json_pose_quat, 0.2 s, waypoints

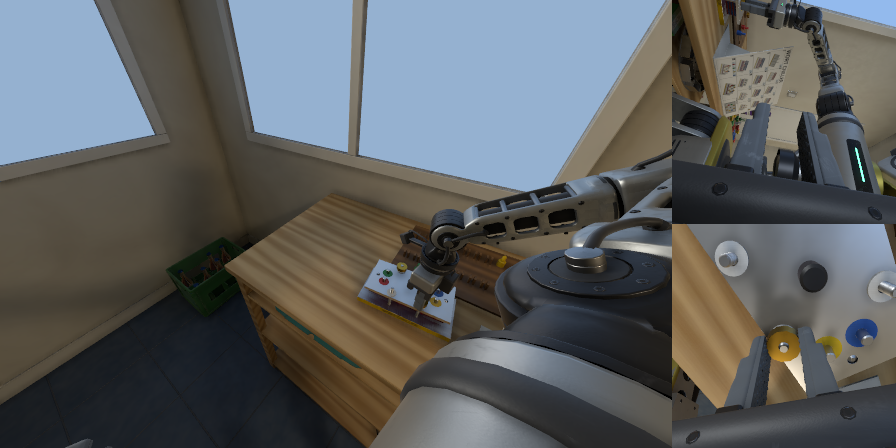R 209 -424 866, 0 0 -100, 4 -100 0, 25. L 302 102 1001, -32 -95 0, -1 0 100, 25. Base. Camera 105 -58 1322, 60 -54 -59, -67 -75 0
{"right": {"position": [0.209, -0.424, 0.866], "rotation": [0.001, -1.000, -0.018, 0.001], "gripper": 0.025}, "left": {"position": [0.302, 0.102, 1.001], "rotation": [0.699, 0.697, -0.116, -0.111], "gripper": 0.025}, "base": [0.000, 0.000, 0.000]}

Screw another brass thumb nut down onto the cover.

{"right": {"rotation": [0.001, -0.984, 0.178, 0.001], "gripper": 0.000}}
